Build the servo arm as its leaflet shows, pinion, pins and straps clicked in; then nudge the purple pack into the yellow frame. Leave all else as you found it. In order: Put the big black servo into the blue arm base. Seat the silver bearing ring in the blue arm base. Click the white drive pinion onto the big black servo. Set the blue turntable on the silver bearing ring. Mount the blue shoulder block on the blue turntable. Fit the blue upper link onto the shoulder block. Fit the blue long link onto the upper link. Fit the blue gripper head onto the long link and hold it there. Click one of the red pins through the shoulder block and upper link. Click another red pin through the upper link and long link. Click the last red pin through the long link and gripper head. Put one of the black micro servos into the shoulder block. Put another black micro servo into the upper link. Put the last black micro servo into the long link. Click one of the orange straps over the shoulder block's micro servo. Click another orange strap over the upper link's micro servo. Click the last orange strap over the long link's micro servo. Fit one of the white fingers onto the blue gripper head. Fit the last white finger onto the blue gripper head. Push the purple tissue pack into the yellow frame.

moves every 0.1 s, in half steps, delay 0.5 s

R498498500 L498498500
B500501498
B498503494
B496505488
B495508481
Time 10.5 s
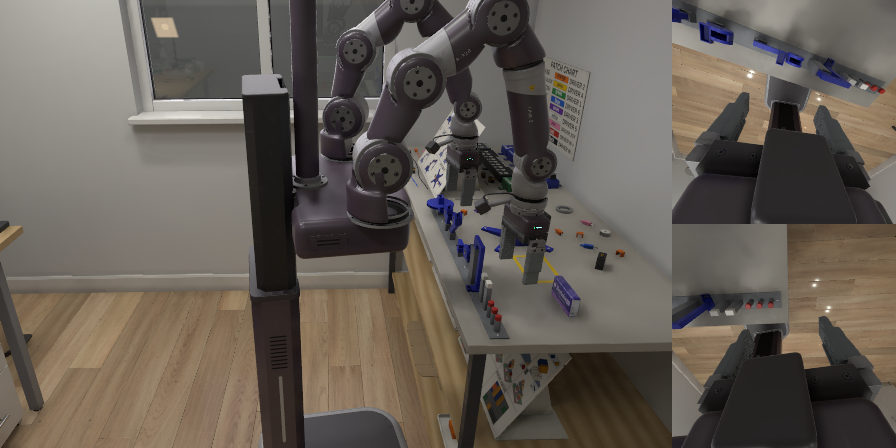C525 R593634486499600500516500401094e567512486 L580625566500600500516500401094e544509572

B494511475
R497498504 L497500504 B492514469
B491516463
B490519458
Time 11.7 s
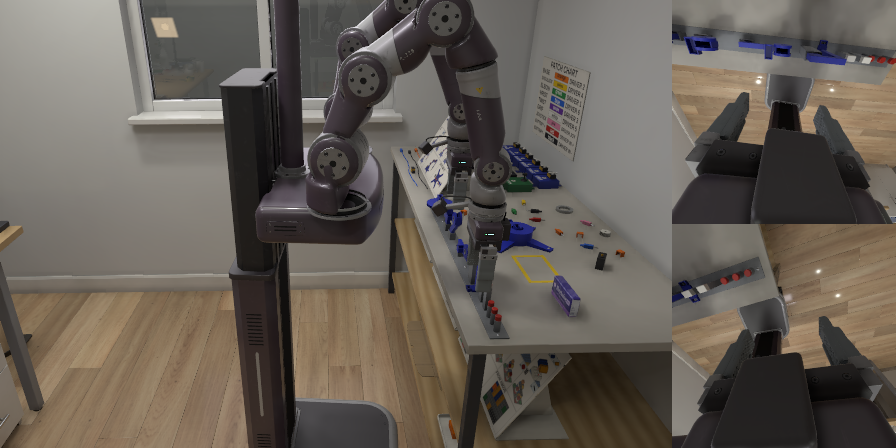C525 R567634479499600501489500401094e542512486 L576625559500600500489500401094e543509575

B482535422
B482536420
B481537418
B480537417
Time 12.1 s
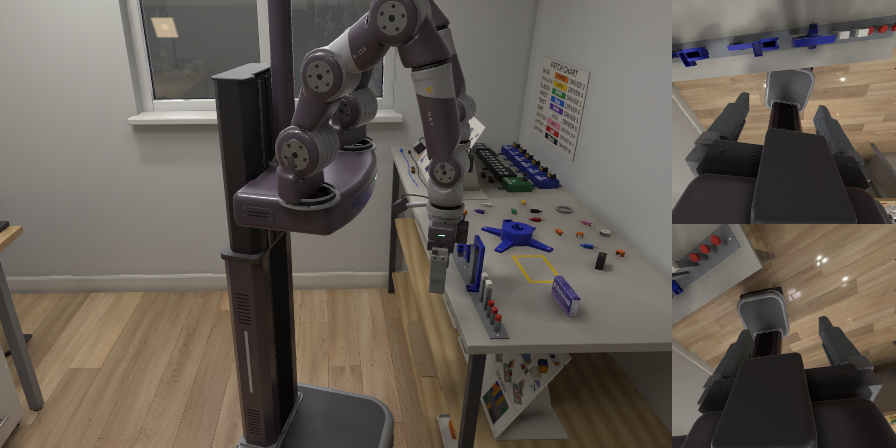C525 R549634479499600501471500404094e528512489 L572625556500600500471500404094e543509577

B480538417
B481537418
B481537417
B481537418
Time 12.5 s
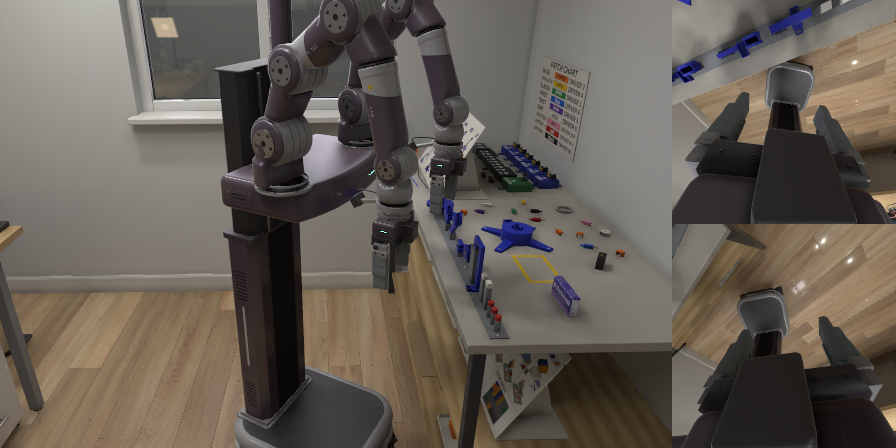C525 R522634484500600501446501416094e503512501 L566625551500600500446500416094e543509581

B482537419
B482536421
B482534424
B482533426
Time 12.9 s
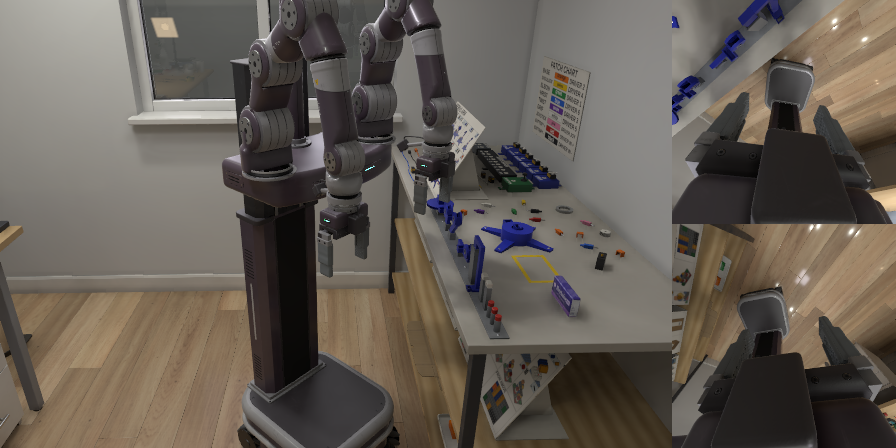C525 R499634496500600501426500433094e485512517 L558625550500600500426500433094e545509583

B483532429
B484530433
B485528437
B486526441
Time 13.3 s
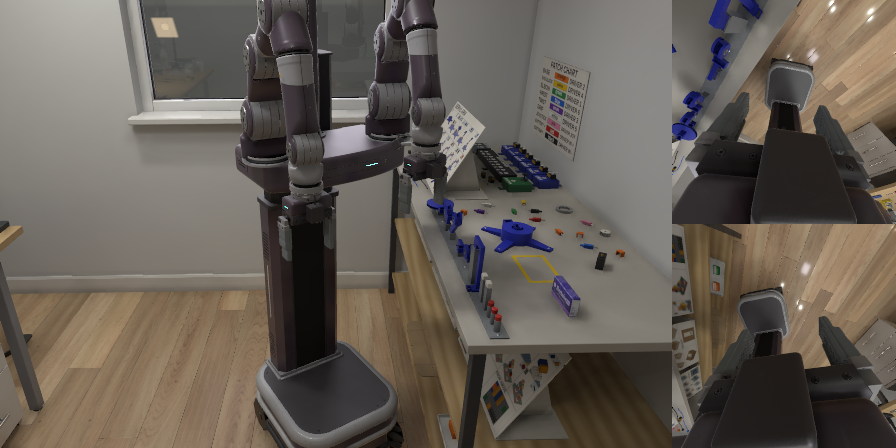C525 R483634510500600501413500450094e475512531 L553625549500600500413500450094e546509585

B487524445
B488522451
B489520456
B490517462
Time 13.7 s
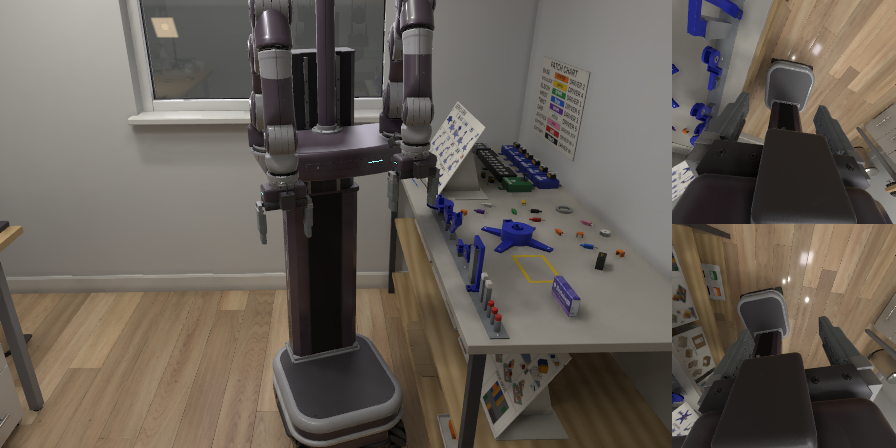C525 R469634529500600501404500473094e466512554 L546625551500600500404500472094e548509587

B492514467
B493512473
B495510479
B496507485
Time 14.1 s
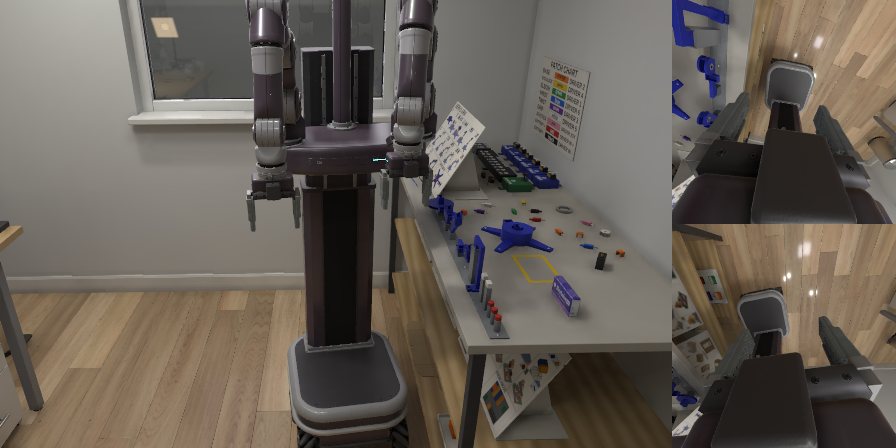C525 R462634543500600501401500488094e463512568 L542625552500600500401500488094e550509588

B498503491
hold
hold
hold
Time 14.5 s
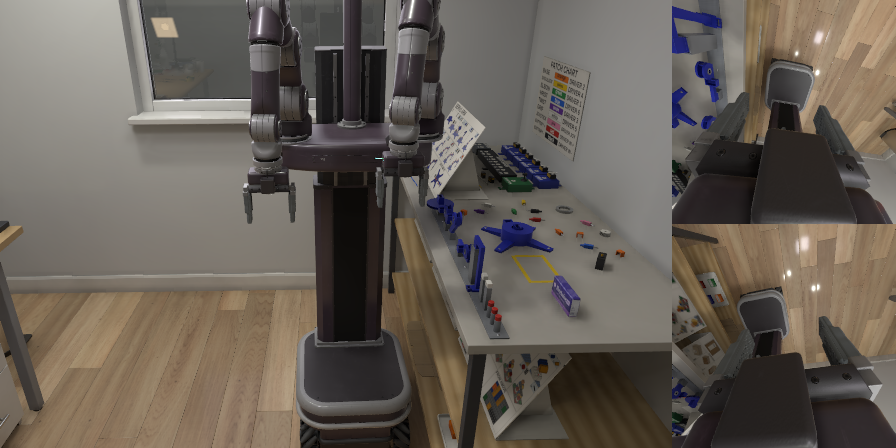C525 R460634550500600501400500496094e463512575 L540625553500600500400500496094e551509588

hold
hold
L528504506500504500460
L558512508500506500460
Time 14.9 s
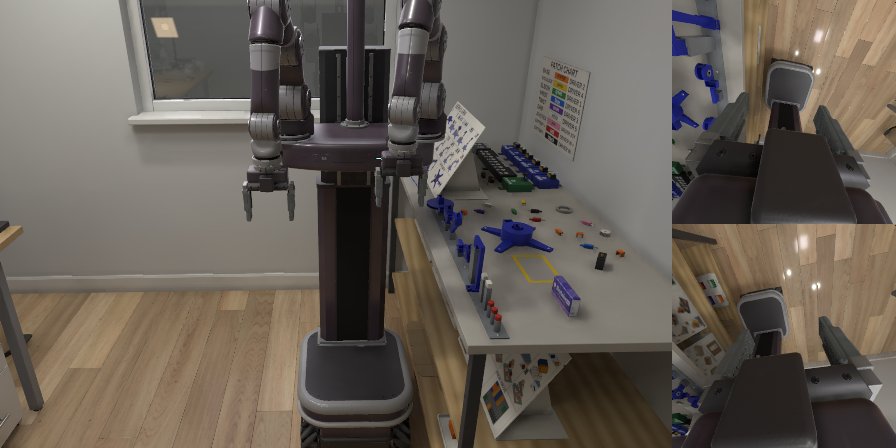C525 R459634552500600501400500498094e463512577 L539625554500600500400500498094e551509588

L579518510500508500460
L593520511500510500483
L601522514500512500500
L601522516500512498500
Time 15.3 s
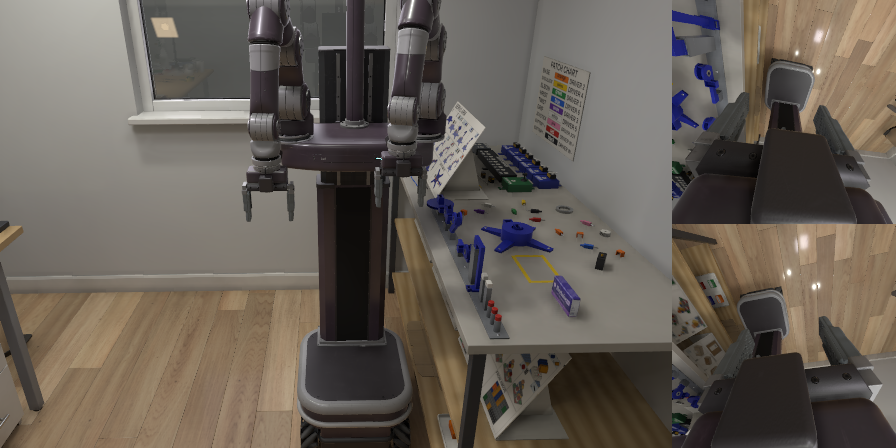C525 R459634552500600501400500498094e463512577 L542626554500600500400500499092e552509588

L601522514498512498500
L601522512498512498500
L601522512500510496500
L601522512500512496500
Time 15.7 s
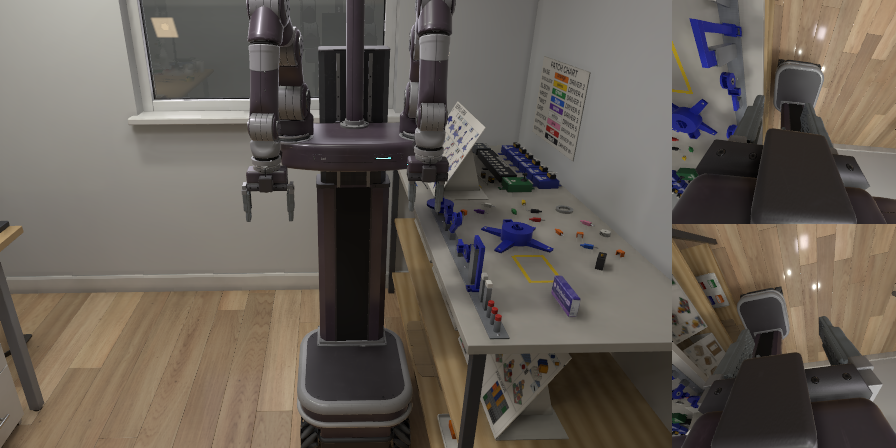C525 R459634552500600501400500498094e463512577 L561631555498600500400498507054e563510585

L601522512500512496500
L603522514500512496500
L601522514500512498500
L601522512500510498500
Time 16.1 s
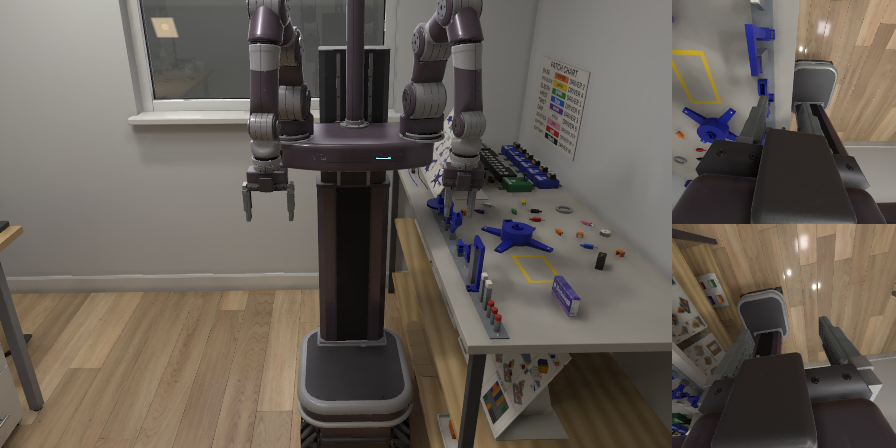C525 R459634552500600501400500498094e463512577 L581635557498600499401498514044e573513584

L601522512498510496500
L603522512498512496500
L601522512500512496500
L601522512500512498500
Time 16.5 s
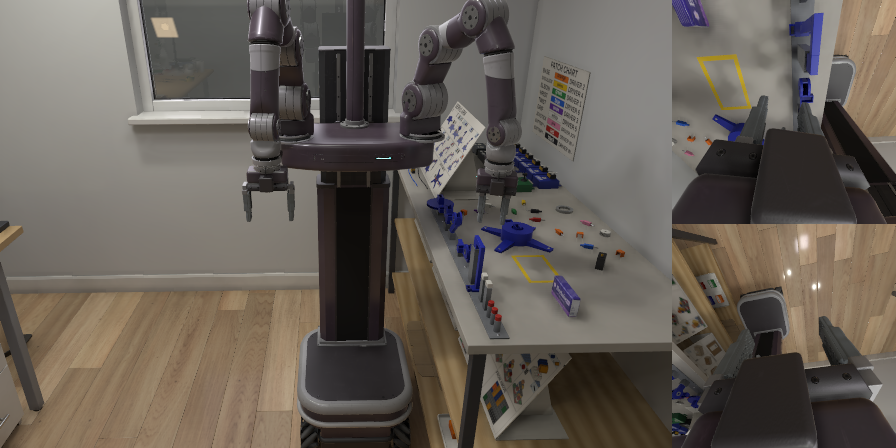C525 R459634552500600501400500498094e463512577 L603641560499600500403499523044e588518583

L601522514500512498500
L601520514500512496500
L601522512500510496500
L601522512500510498500
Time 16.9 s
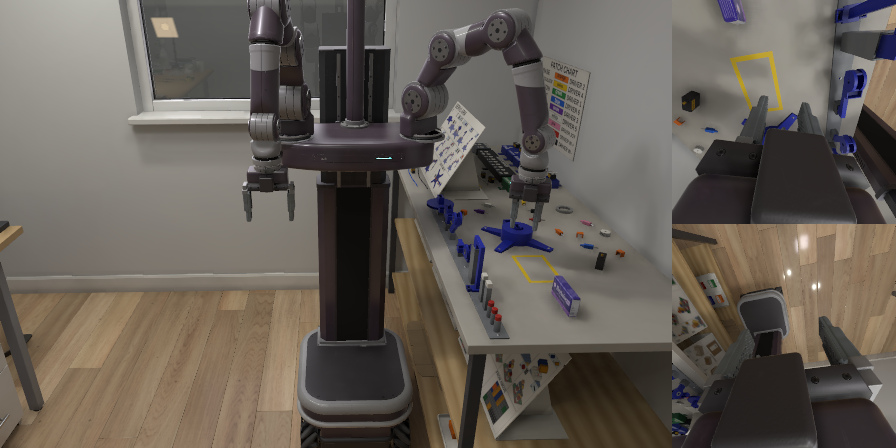C525 R459634552500600501400500498094e463512577 L629647562499600499405499533044e606527585

L601522512500512498500
L601522512500512496500
L601520512500512496500
L593522511500510498500
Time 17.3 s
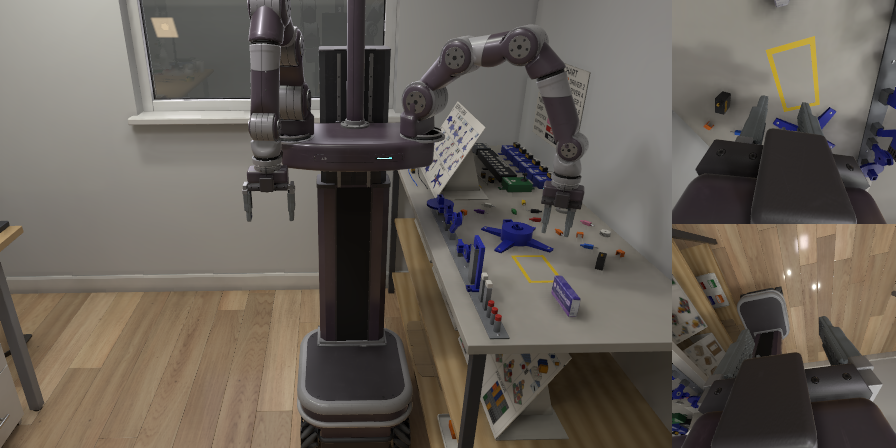C525 R459634552500600501400500498094e463512577 L648651564499600499408499540044e615534587

L566528509498506498500
L536532505498504496500
L514518503
L502504502
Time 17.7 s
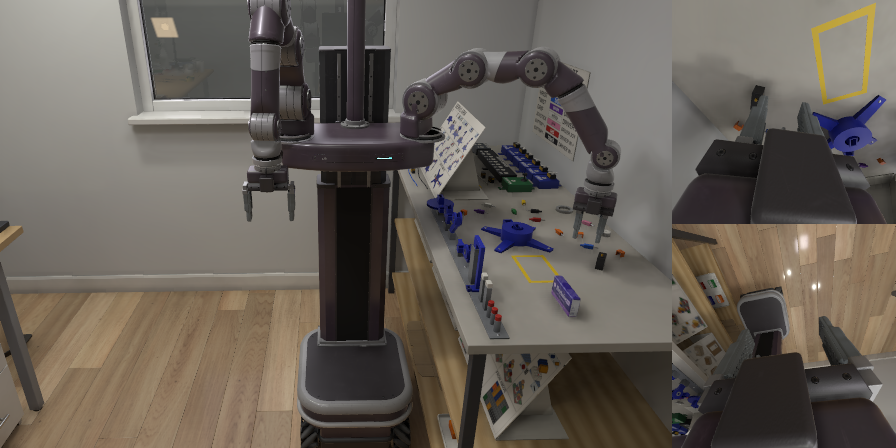C525 R459634552500600501400500498094e463512577 L671656567499600500412499548044e627548589

hold
hold
L498498502500500500500
hold
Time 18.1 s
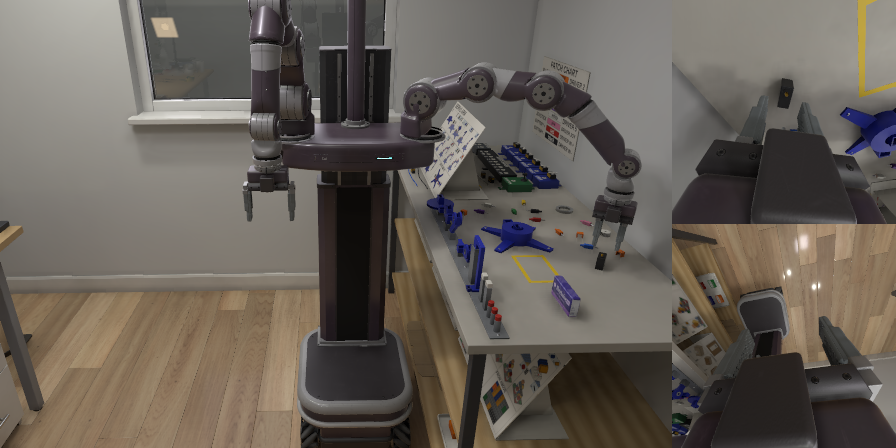C525 R460634552500600501400500498094e463512577 L683663568500600500415500552044e633563592

L498506502500502500500
L494524502500504500500
L492534503
L494534504
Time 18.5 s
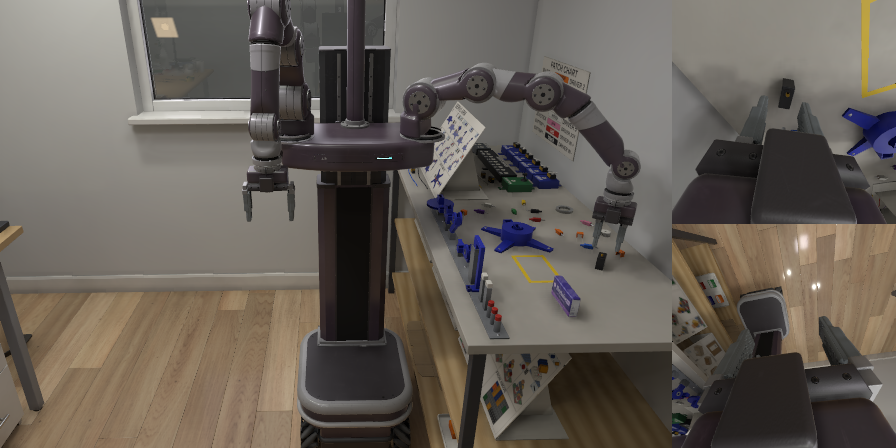C525 R459634552500600501400500498094e463512577 L683663568500600500415500552044e633563592

L498522502
L498508502
hold
L498498502
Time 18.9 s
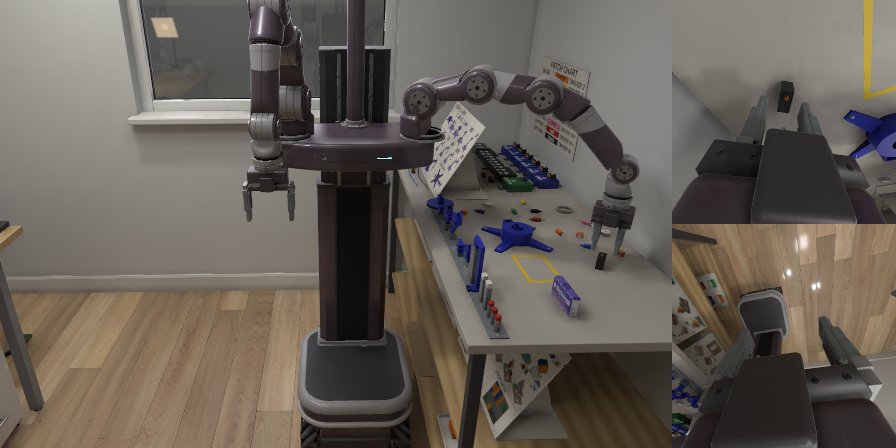C525 R459634552500600501400500498094e463512577 L682668568500600500416500554044e634567591

hold
L498498502498500500460
L498496502498500500460
L498496502500500500467
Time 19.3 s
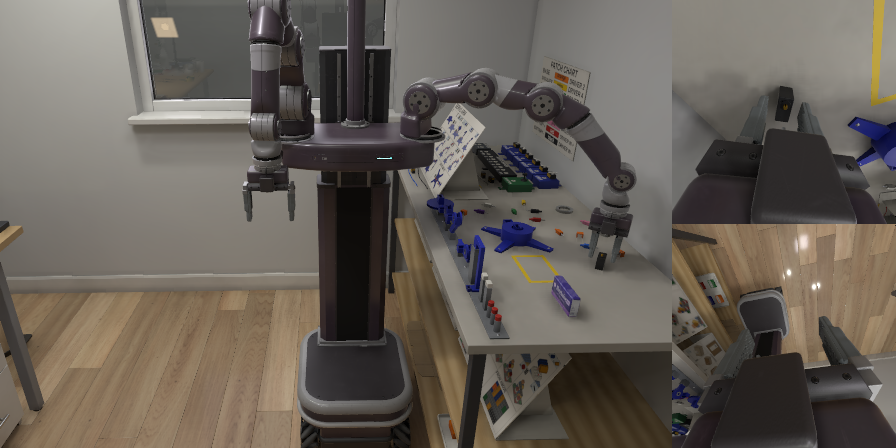C525 R459634552500600501400500498094e463512577 L682671568500600500416500554044e634570591

hold
hold
hold
hold
hold
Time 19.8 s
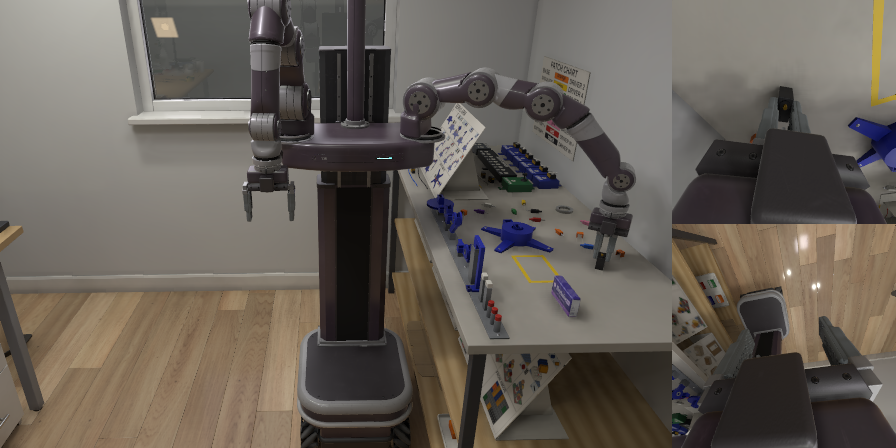C525 R459634552500600501400500498094e463512577 L682671568500600499416500554019e634569591

hold
hold
L498494502
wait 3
L498476502
L496454506
L480444525500492500500
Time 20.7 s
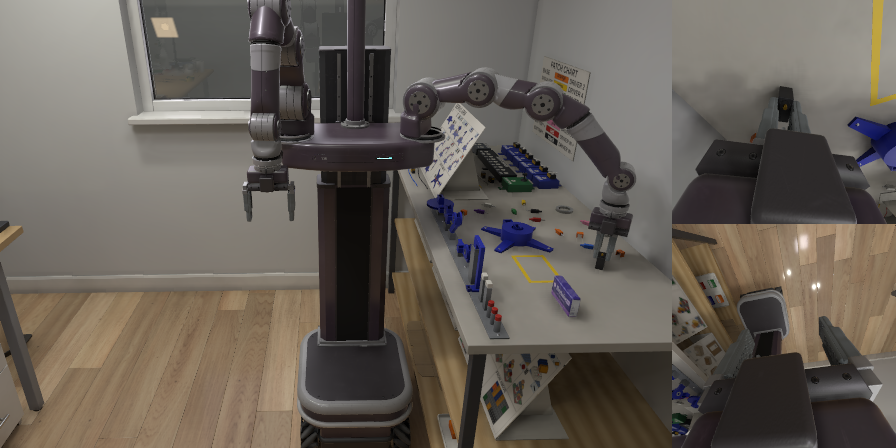C525 R459634552500600501400500498094e463512577 L682671568500600499416500554019e634569591

L464444545502484500500
L451454564502480500500
L440466576502480500500
L438474582502478500500
L436480583502478502500
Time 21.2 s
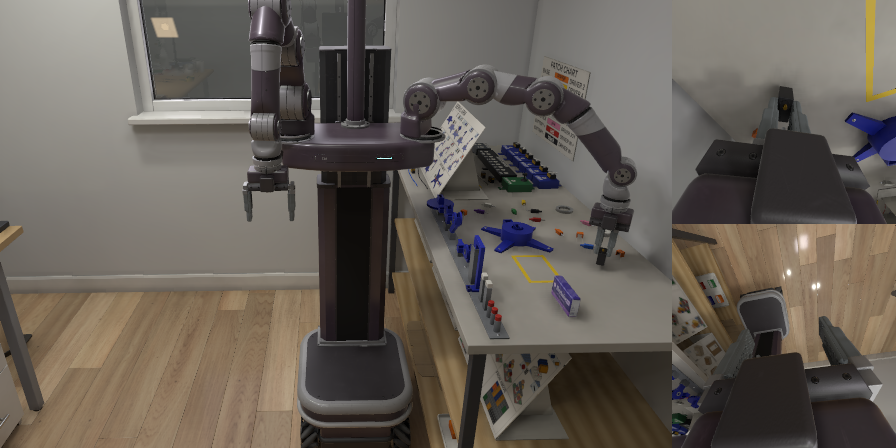C525 R460634552500600501400500498094e463512577 L682666568500600499416501554019e633564592

L436486583502478502500
L436488583502478502500
L436492583502480502500
L436496581500480500500
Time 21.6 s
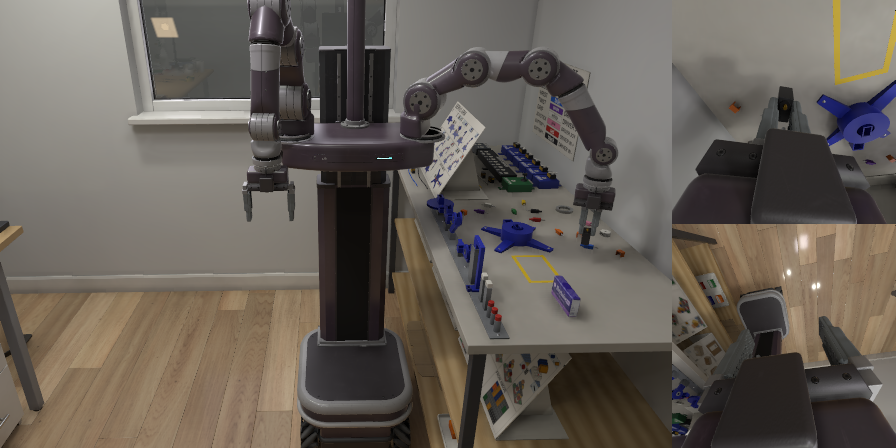C525 R459634552500600501400500498094e463512577 L671656583502600500408502539019e628543600

L436498581500478500500
L436502581502478500500
L438512580502480502500
L444522572500480502500
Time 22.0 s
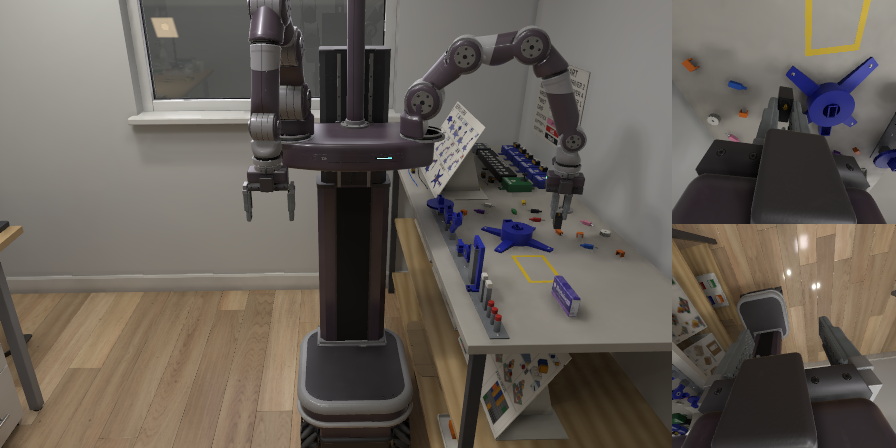C525 R459634552500600501400500498094e463512577 L659654599501600500403501525019e625536608

L462532547500484500500
L482538521500492500500
L493524508500496500500
hold
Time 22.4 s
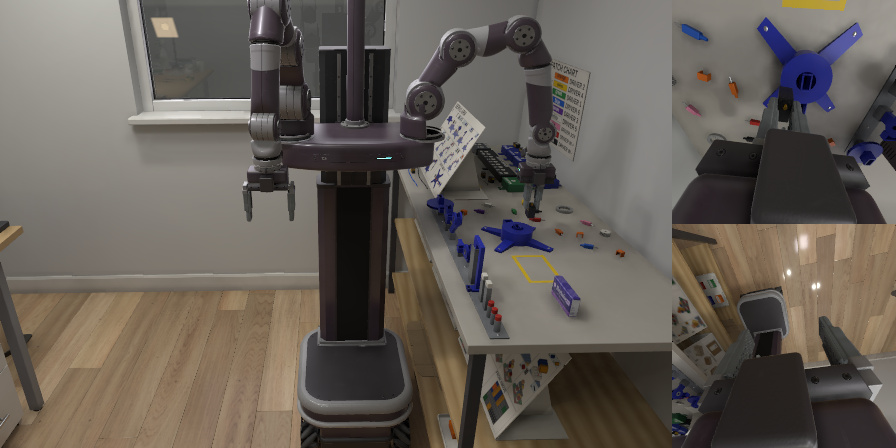C525 R459634552500600501400500498094e463512577 L644654619502600501400501507019e621531622

hold
hold
L500502500
L502506500
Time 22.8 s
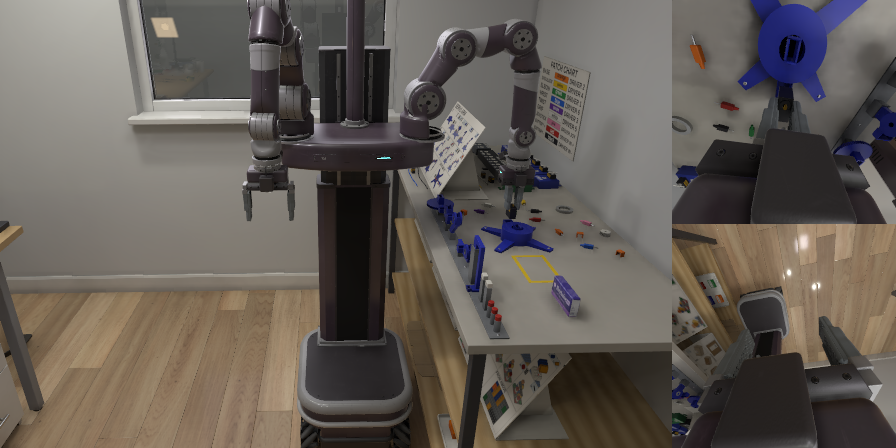C525 R459633552500600501400500498094e463512577 L637661628501600500400501498019e623535627

L502508500
L500510502
L498510502
L498508500
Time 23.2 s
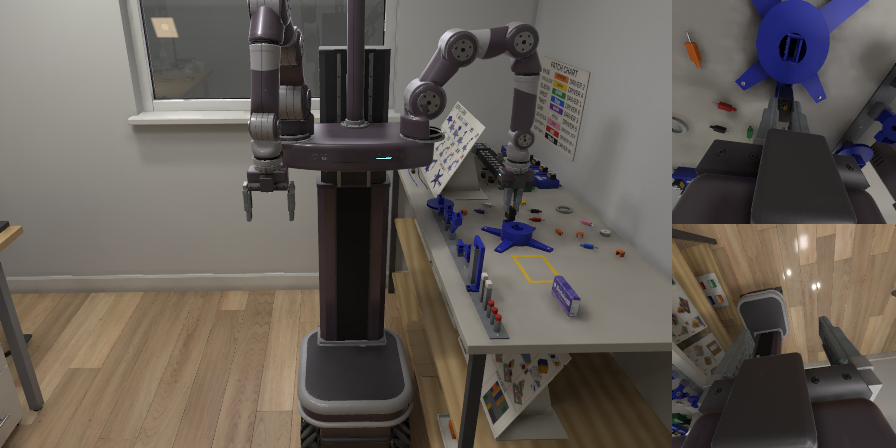C525 R459634552500600501400500498094e463512577 L637662628501600500400501497019e624536627

L498508500
L498508500
L498508502
L498510502
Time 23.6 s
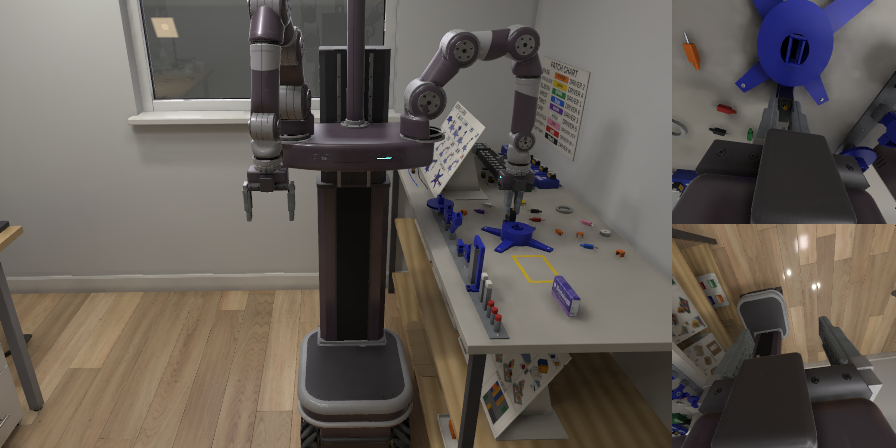C525 R459634552500600501400500498094e463512577 L638664628501600500400501497019e625538628

L498510500
L500508500
L500508500
L498508500
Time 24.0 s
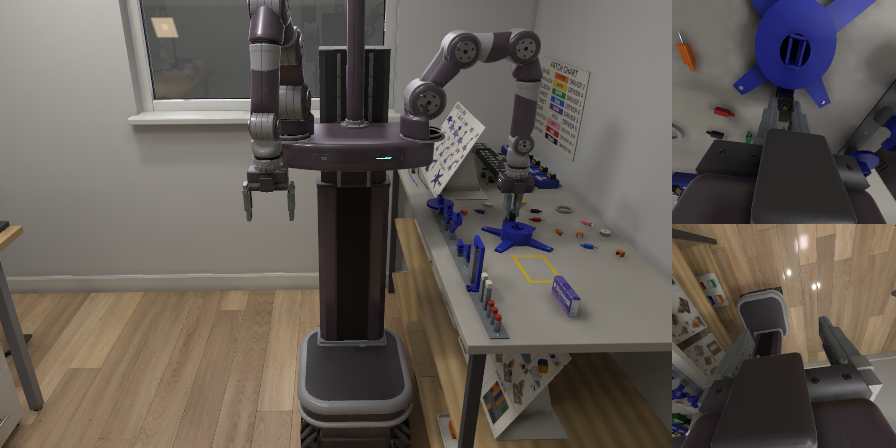C525 R459634552500600501400500498094e463512577 L637666628501600500400501497019e626540627

L498506502
hold
L498500500
hold
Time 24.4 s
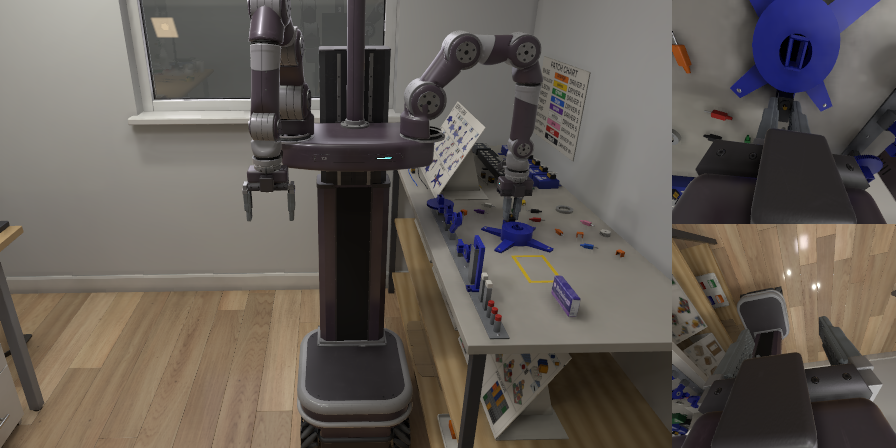C525 R459634552500600501400500498094e463512577 L638669628501600500400501497019e626543628

hold
L498500500500500500511
hold
hold
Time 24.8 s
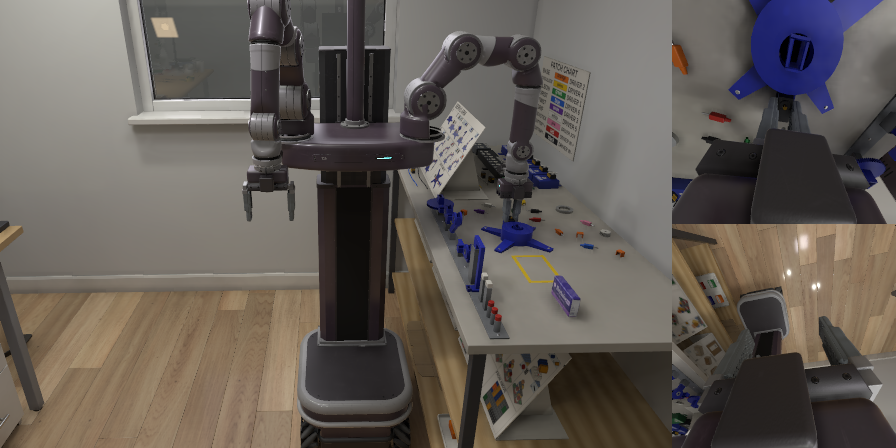C525 R459634552500600501400500498094e463512577 L637670628501600500400501497019e626544628

hold
hold
hold
Re500500502 L498474502500500500540e504476500
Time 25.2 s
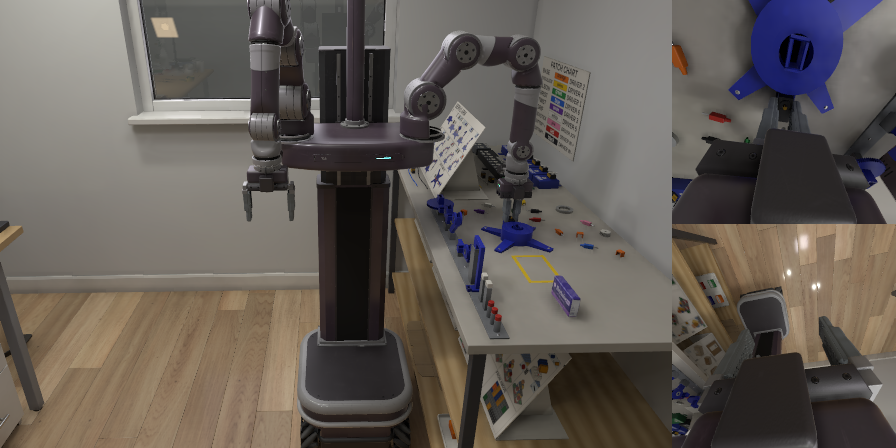C525 R459634552500600501400500498094e463512577 L637671628501600500400501498030e626544627

Re500500504 L504454504500502500540e502456502
L531460520502508498531
L557478538502512498500
L574494552504514498500
L584508556504516498500
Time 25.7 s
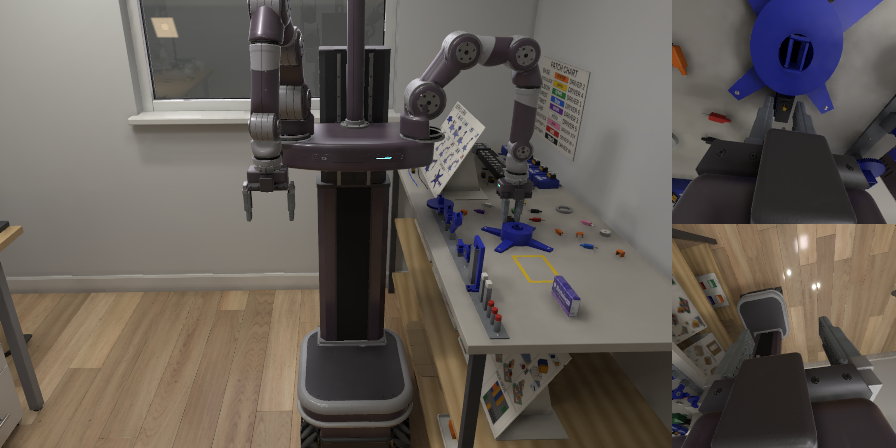C525 R459634552500600501400500498094e463512577 L637670628501600500400501498030e626544627

L588510559506516498500
L590504559506514496500
L590500559506514496500
L586500559508514497500
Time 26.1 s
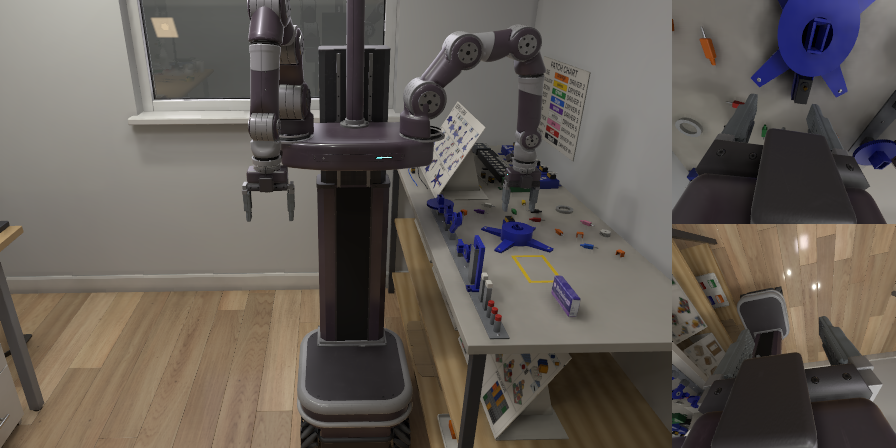C525 R459634552500600501400500498094e463512578 L646663634502600501400502504072e627538630

L586500561508514497500
L590498561508514499500
L590498559508514499500
L582502554508512499500
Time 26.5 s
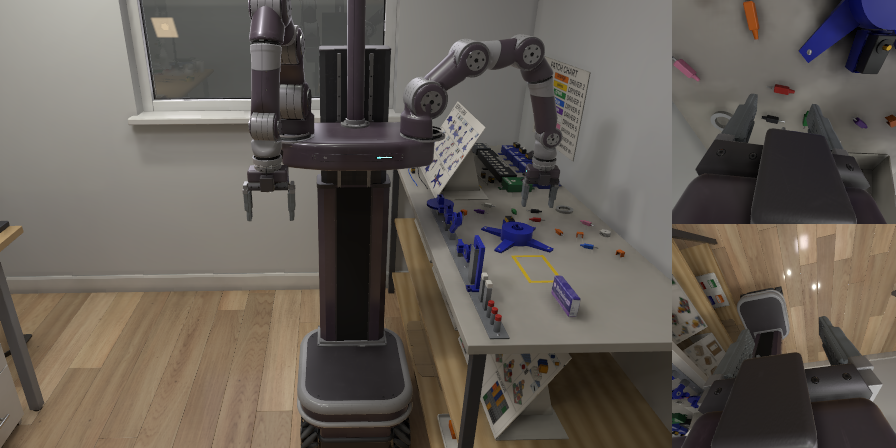C525 R459633552500600501400500498094e463512578 L668665648503600505402502517072e633547639

L559514541506508496500
L532522523504504496500
L513516511
hold
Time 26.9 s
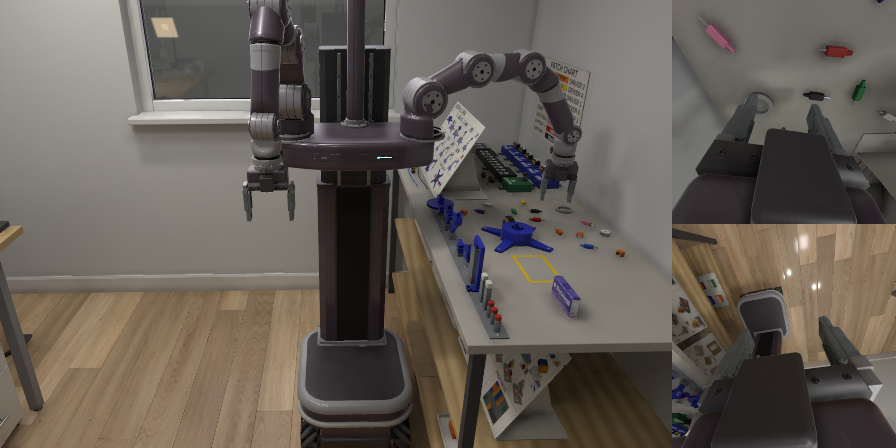C525 R459633552500600501400500498094e463512578 L685665660504600509404501527072e636555642

hold
hold
hold
hold
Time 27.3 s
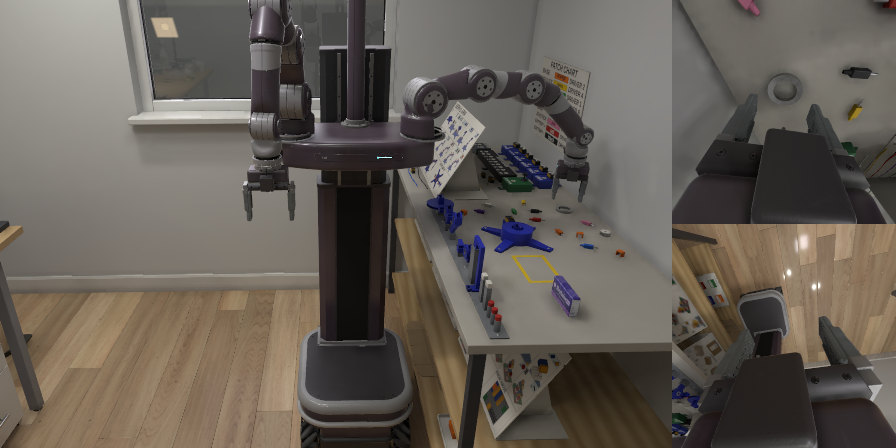C525 R459633552500600501400500498094e463512578 L697669667505599512405500532072e639571645

L500498498
L500500498
hold
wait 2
L494514496
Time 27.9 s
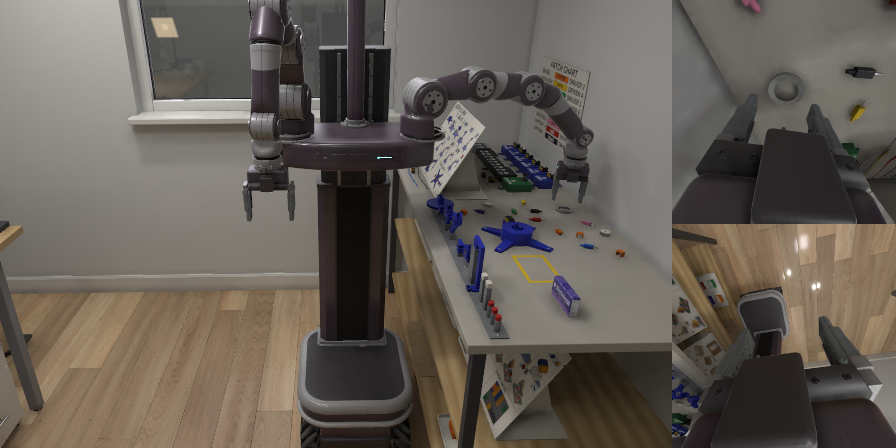C525 R459633552500600501400500498094e463512578 L697669667505599513405501532072e639571645

L491532491
L492536493
L498530500
L498518502
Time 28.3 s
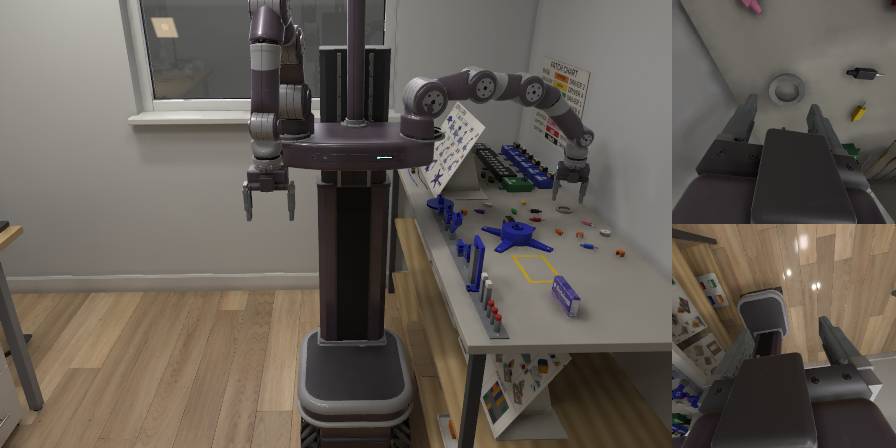C525 R459633552500600501400500498094e463512578 L697669667505599513405501532072e639572645

hold
hold
hold
hold
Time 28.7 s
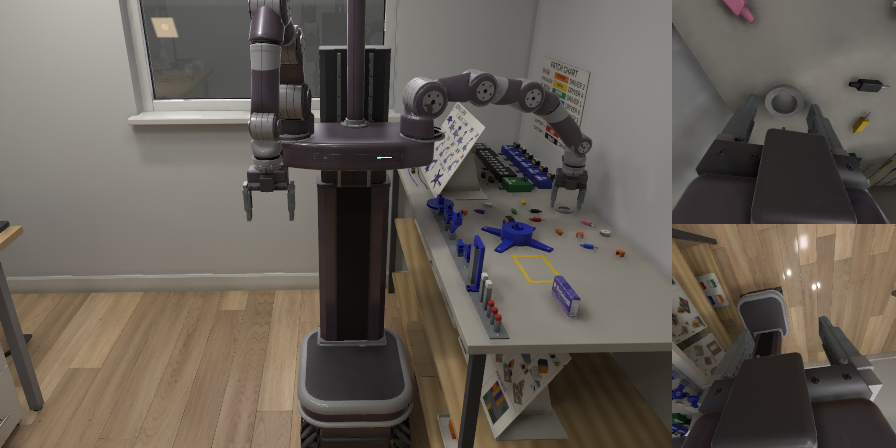C525 R459633552500600501400500498094e463512578 L696676666505599513405501532072e639576645

L500498500500500500460
L500498500500500500460
L498498500500500500460
L498496500500500500490
L498496500500500500490
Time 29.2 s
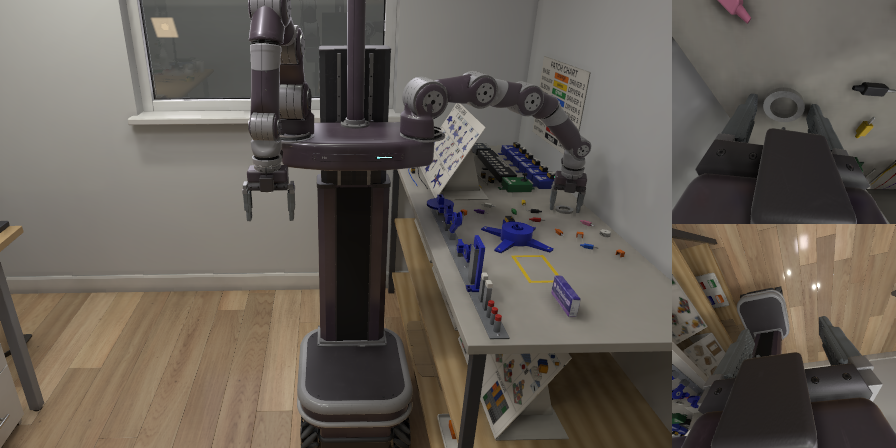C525 R459633552500600501400500498094e463512578 L696677666505599513405501532072e639579645

L498498500500500500490
L498498500
hold
hold
hold
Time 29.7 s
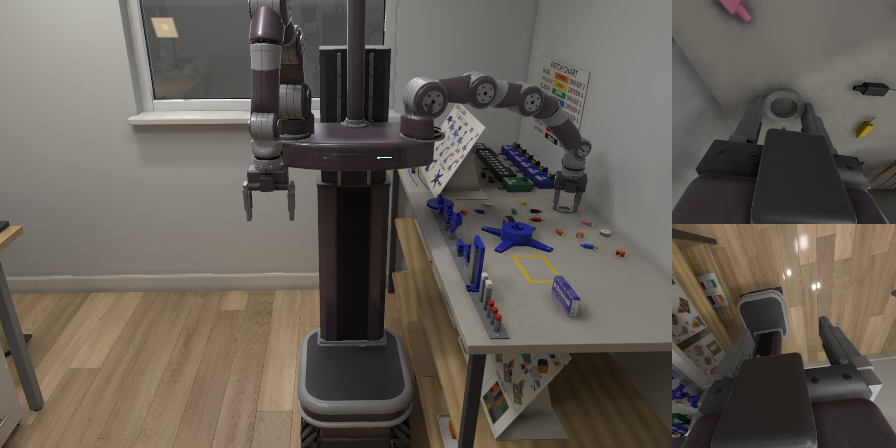C525 R459633552500600501400500498094e463512578 L696677666505599513405501532054e639579645

hold
L498474500
L492454495500494500500
L470454474498476500500
L446468450494460500500
L431480435494454500500
L423490428494452502500
L421492428496452504500
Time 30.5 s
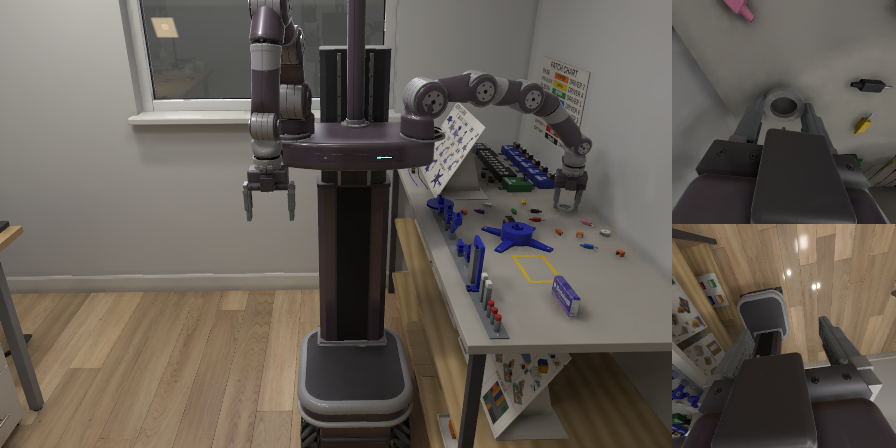C525 R459633552500600501400500498094e463512578 L696673666505599513405501530054e639573644

L421490428496450504500
L423486430496450504500
L423484430498450504500
L421484430500450504500
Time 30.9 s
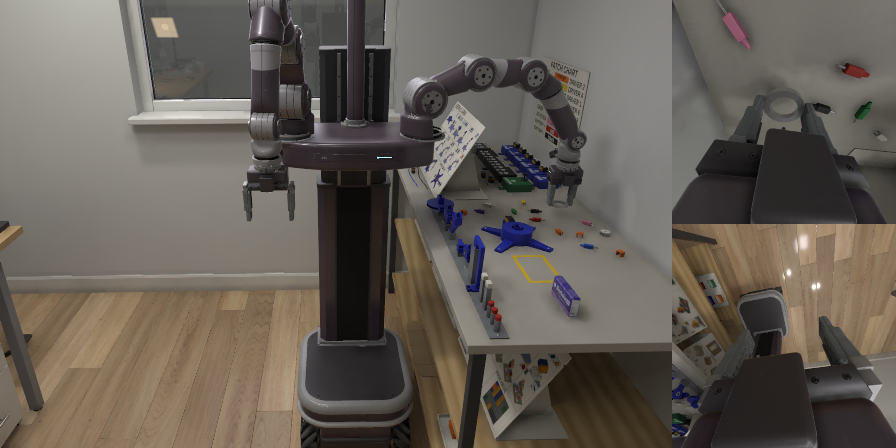C525 R459634552500600501400500498094e463512578 L684668655503599511400503502054e638560640

L421484428500450504500
L423484430500450504500
L423482430502450504500
L423482432504452504500
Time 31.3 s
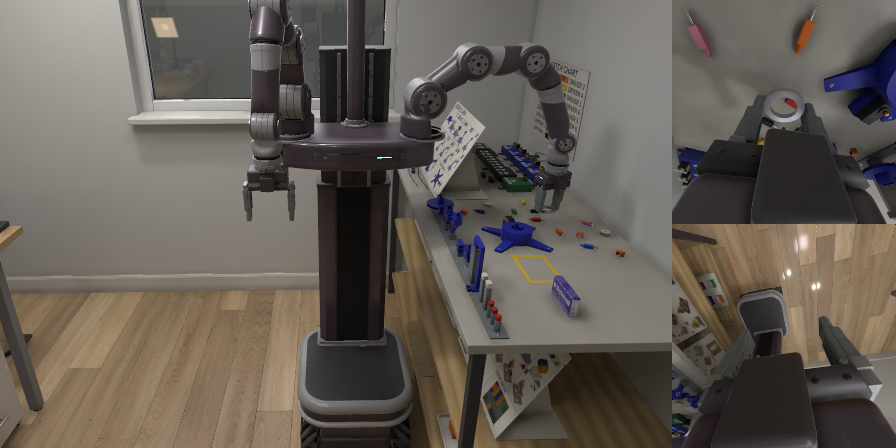C525 R459633552500600501400500498094e463512578 L666666637498600509408501460054e633547630

L429486436504454504500
L445502454502466504500
L466516473500480504500
L485514489500490502500
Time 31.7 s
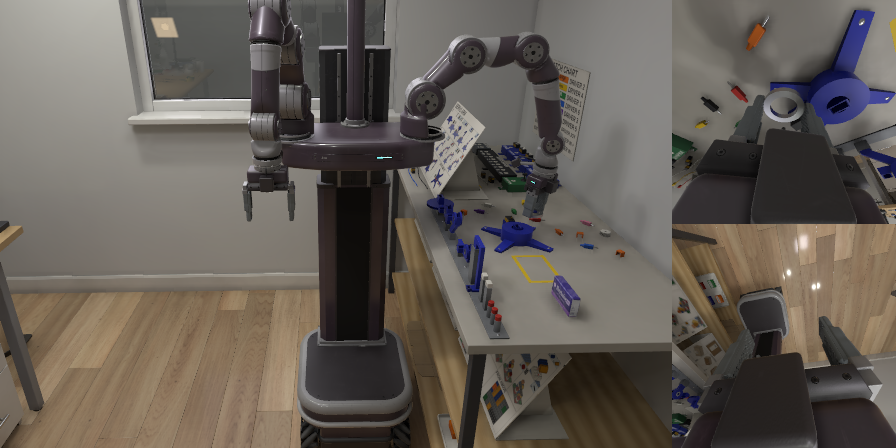C525 R459634552500600501400500498094e463512578 L651663624494599508426501432054e630542622

hold
hold
hold
hold
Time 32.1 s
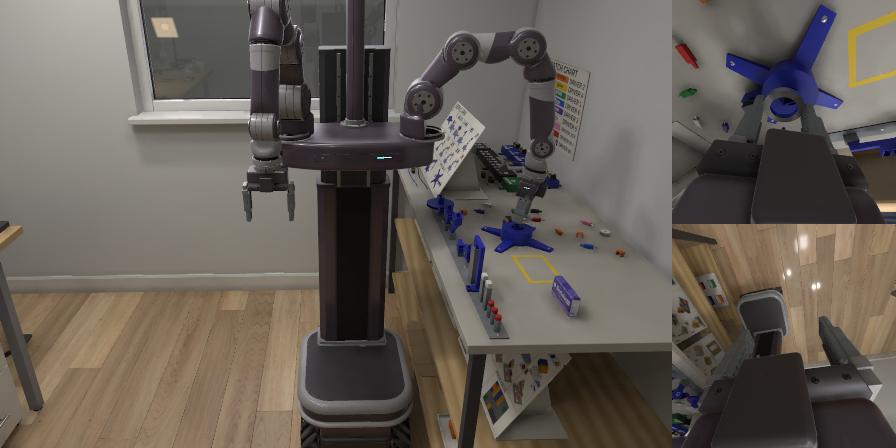C525 R459634552500600501400500498094e463512578 L638663611489599508450501413054e625539611

hold
L498502500498500500500
L500506500
L500508502498500500500
